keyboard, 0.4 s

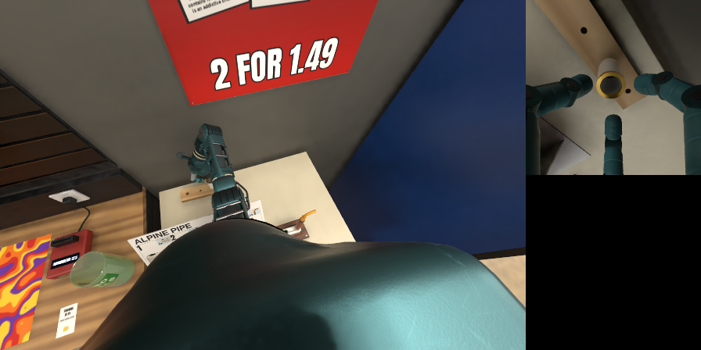R -240 722 411, -4 100 7, 75 -2 67, 46, tips 0 -31 152, 27 16 152, -27 15 152. Base. Camera 856, 0 87 50, 100 0 0

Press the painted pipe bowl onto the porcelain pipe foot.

> d1 f23 s1 k3 l2 x1
